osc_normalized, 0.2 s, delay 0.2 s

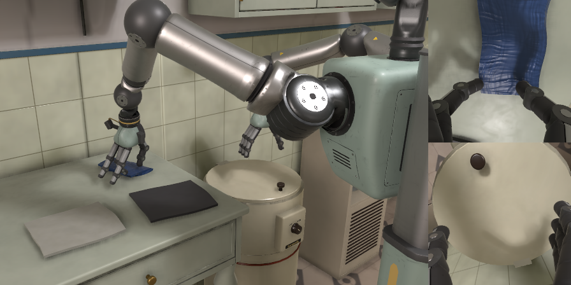R 624 20 851, 0 0 -100, 0 100 0, 126, tips 0 -75 145, 23 74 147, 0 74 147, -23 74 147. L 560 498 882, 19 -3 -98, 51 -85 12, 41, tips 0 30 145, 23 -99 133, 0 -28 146, -23 -96 135. Camera -634 701 1393, 87 -34 -34, -37 -93 0

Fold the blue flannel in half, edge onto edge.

[0.000, 0.000, 0.000, 0.000, 0.000, 0.000, -1.00, 0.000, 0.000, 0.000, 0.000, 0.000, 0.000, 0.000, 0.000, 0.000, 0.000, 0.000, 0.000, -0.007, 0.013, -0.016, -0.017, -0.008, 0.018, 0.34, 0.000, 0.000, 0.000, 0.000, 0.000, 0.000, 0.000, 0.000, 0.000, 0.000, -0.019, -0.021]
